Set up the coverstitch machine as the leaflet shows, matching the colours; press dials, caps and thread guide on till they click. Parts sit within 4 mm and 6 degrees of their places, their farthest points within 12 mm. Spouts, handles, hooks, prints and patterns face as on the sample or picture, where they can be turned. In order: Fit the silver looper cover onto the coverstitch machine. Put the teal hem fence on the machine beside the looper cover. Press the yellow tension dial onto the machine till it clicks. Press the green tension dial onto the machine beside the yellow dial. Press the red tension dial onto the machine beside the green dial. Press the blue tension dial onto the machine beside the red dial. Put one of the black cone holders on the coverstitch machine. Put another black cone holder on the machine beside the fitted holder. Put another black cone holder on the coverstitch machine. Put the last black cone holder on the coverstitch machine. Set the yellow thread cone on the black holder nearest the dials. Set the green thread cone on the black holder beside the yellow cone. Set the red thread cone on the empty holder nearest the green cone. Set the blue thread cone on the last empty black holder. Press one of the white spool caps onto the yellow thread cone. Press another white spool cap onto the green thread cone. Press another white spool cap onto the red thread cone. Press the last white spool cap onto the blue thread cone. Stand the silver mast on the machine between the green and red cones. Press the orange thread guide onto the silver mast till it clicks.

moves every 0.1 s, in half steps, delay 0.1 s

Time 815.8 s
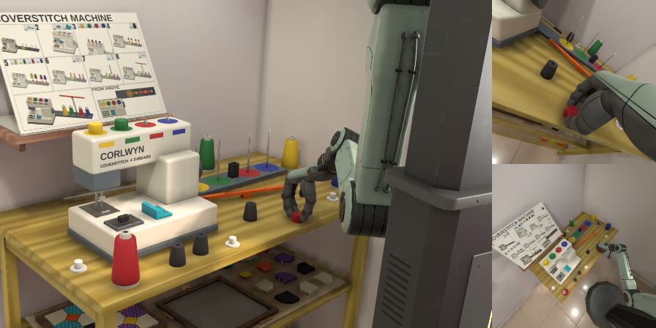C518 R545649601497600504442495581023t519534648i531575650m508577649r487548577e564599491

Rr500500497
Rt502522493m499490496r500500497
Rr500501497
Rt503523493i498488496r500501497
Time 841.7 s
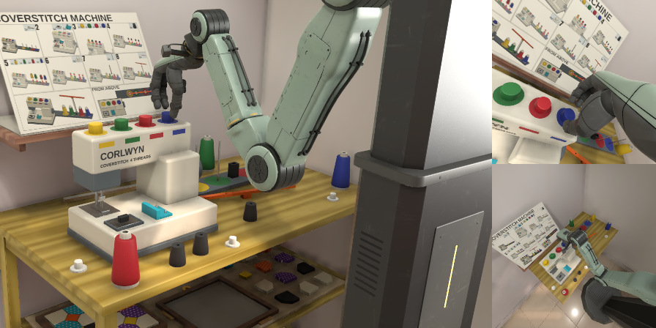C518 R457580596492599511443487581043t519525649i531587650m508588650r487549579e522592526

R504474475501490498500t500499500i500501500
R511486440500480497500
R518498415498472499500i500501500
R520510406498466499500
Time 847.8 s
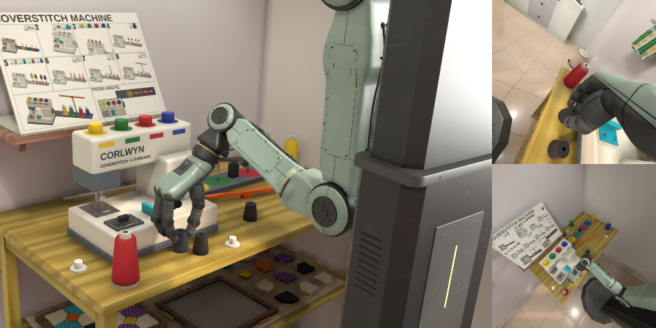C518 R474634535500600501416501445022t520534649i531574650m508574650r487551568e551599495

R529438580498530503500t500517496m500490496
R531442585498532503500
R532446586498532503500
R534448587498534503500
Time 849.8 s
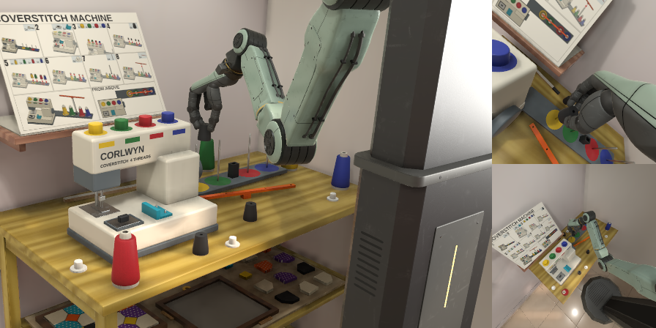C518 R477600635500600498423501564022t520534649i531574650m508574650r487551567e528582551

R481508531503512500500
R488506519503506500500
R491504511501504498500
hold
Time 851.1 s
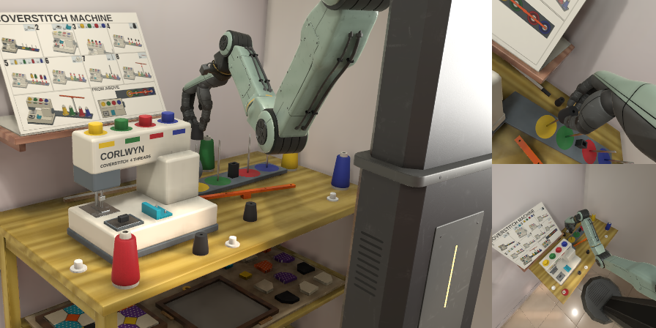C518 R472602642501600499429501570022t520534649i531574650m508574650r487551567e526580553

R497518500
R500518500
R501518498
R500524500
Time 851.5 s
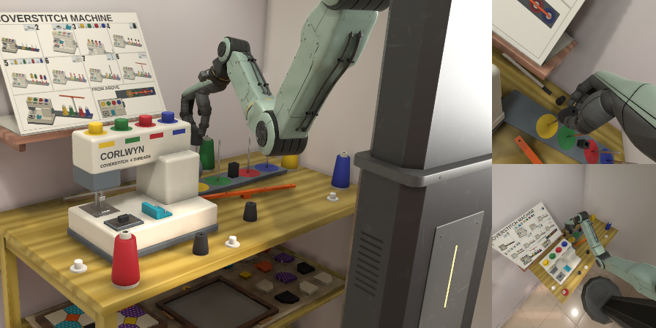C518 R472606643502600499429502570022t520534649i531574650m508574650r487551567e526581552

R500536500
R500550500
R500562500503500500500i499494498m499489495
R500570500
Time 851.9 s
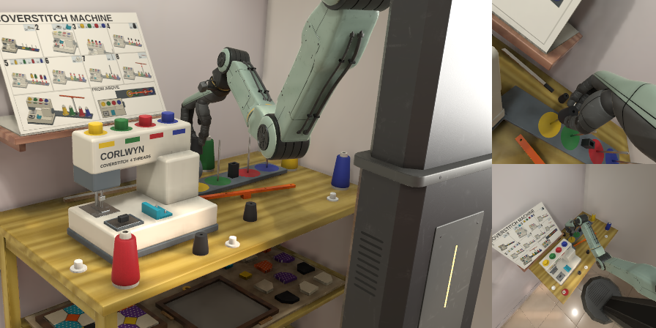C518 R472614642502600499429502570022t520533649i531574650m508574650r487551567e527583550

R500576500
R500572500
R500564500
R500548500
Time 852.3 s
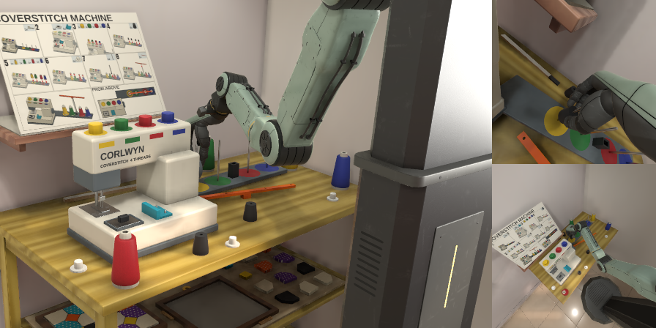C518 R472630642502600500429501570021t520533649i531574650m507574650r487551567e528585546

R500532500
R500518500
R500510500
hold
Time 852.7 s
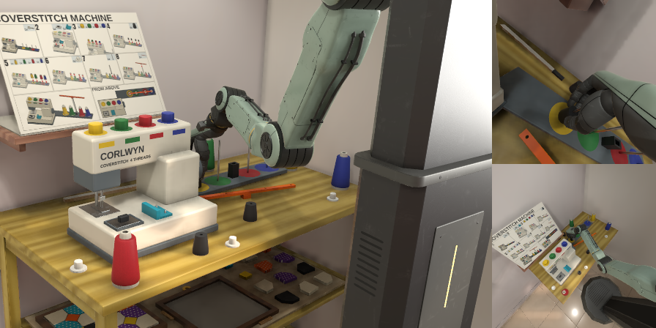C518 R472639642502600500429501570021t520533649i531574650m507574650r487551567e529586545

hold
Rt500513497i500496499m500492497
Rt500504499i500499500m500497499
Rt500499500i500501500m500501500
hold
Rt500499500i500501500m500501500
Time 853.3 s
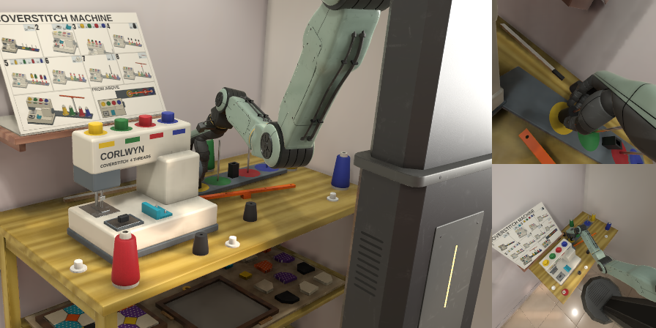C518 R472639642502600500429501570024t520532649i531575650m507575650r487551567e529586545

Ri500501500m500501500
Rt500497500i500503500m500503500
Rt500494500i500507500m500509500r500499504
Rt500492500i500510500m500510500r500497507
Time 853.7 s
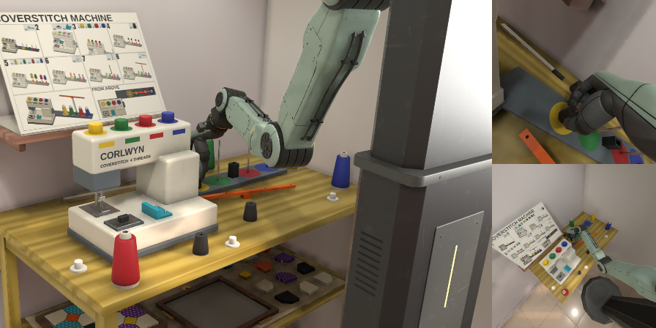C518 R472639642502600500429501570029t520530649i531577650m507577650r487551567e529586545

Rt500496500r500498509
Rt500500499r500499507
Rr500500505
hold
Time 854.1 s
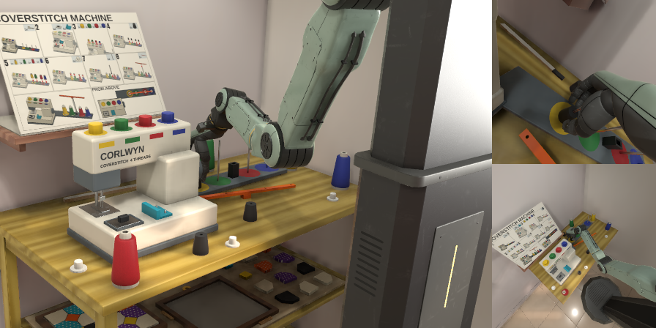C518 R472639642502600500429501570042t520525649i531586650m507586650r487549578e529586545

Rm501500499r500500502
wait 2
R500498500
R500488500
R500476500
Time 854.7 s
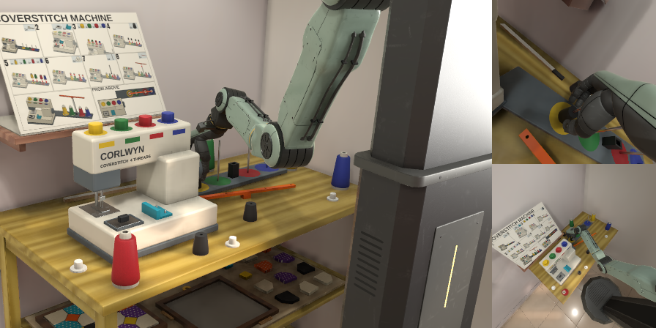C518 R472638642502600500429501570041t520526648i531586650m508586649r487549580e529586545

R500456500
R500436500
R500416500
R500408500
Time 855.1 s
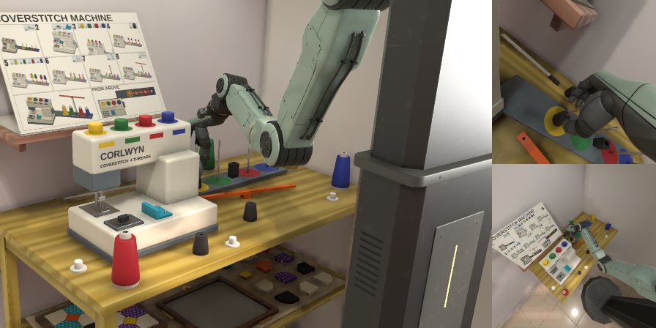C518 R472627642502600501429501570042t520526648i531586650m508586649r487549580e529585546

R500414500
R502426494497502500500t500498500i500502500m500502500
R512450471497508500500
R523472447498516499500
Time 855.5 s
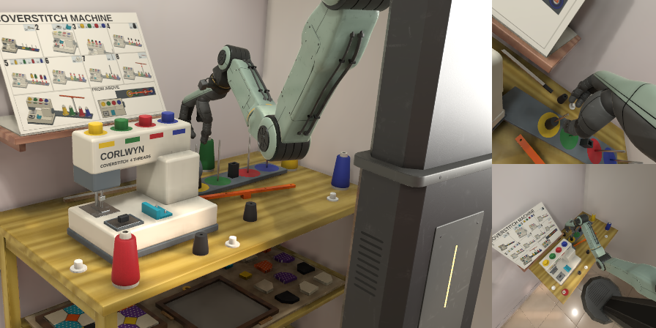C518 R473608640501600500431501572044t520524648i531588650m508588649r487549580e527584548

R530486425500522500500
R536490411500524500500
R540496407497526500500
R540502407497530500500
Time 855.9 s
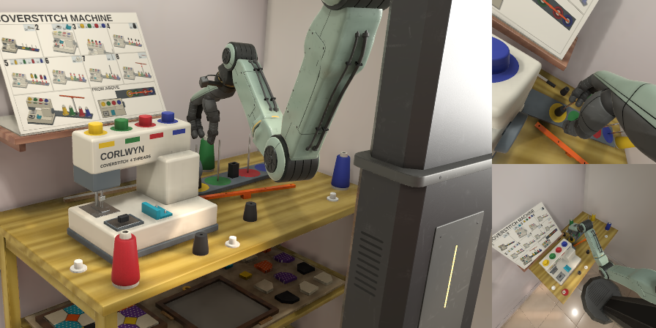C518 R481605622501600500445500584045t520524648i531588650m508588649r487549580e532592532

R537508407498530499500
R537512407498530499500
R535518406498532499500
R530522406498534499500
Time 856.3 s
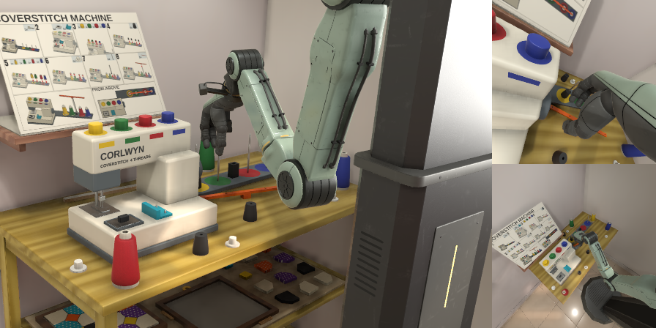C518 R488607604500600500464500593045t520524648i531588650m508588649r487549580e538597517

R521528408498534499500
R514532410498534499500
R503536411497534500500
R496538411497534500500
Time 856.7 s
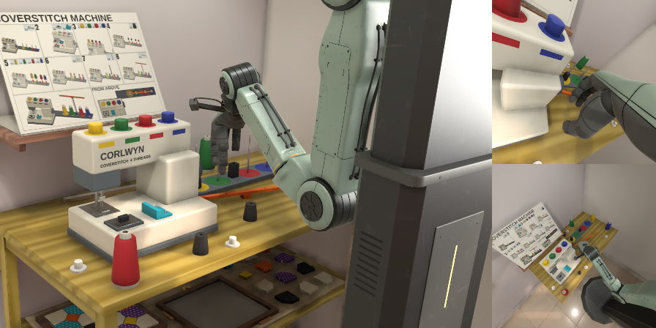C518 R492613583500600500490500599045t520524648i531588650m508588649r487549580e547599499

R492542413498534499500
R489546413497534500500
R483550414497534500500
R481552417497534500500
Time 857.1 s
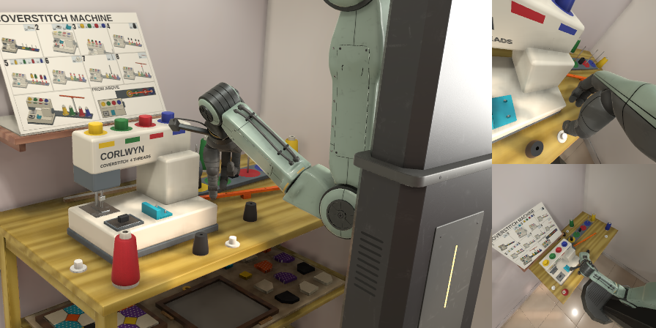C518 R490622564500600500517500599045t520524648i531588650m508588649r487549580e557599492

R480548431497530500500
R479542448496524499500
R481532465496516499500
R486524476497510500500
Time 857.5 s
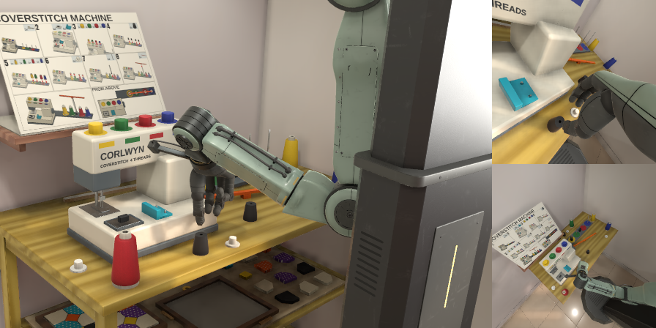C518 R486632550499600500537501593045t520524648i531588650m508588649r487549580e558599495

R491516485497506500500
R493508492497504500500
R497504498
R498502499
